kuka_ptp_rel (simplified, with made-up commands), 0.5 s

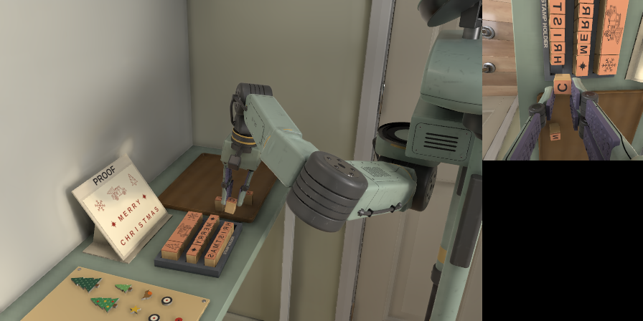R joints -81 107 70 132 73 88 -153, 591 66 91, 18 2 -98, 97 16 18, 21. Torso joints 586. Base. Camera 170 936 633, 38 -82 -42, -91 -42 0

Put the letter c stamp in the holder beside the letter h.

PTP_REL {A1 -0.21, A2 -2.01, A3 3.66, A4 2.02, A5 3.94, A6 -1.74, A7 -0.82}
GRIP(0.1)
SET_torso({t1 -1.0})
